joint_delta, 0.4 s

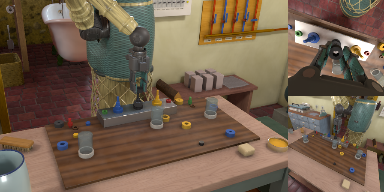R joints 142 24 34 119 -53 -51 52, 626 -108 158, 1 0 -100, -10 100 0, 35. Torso joints 623. Camera 1878 -522 731, -85 30 -42, 32 95 3

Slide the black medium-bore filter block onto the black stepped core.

R498500498499499502499494
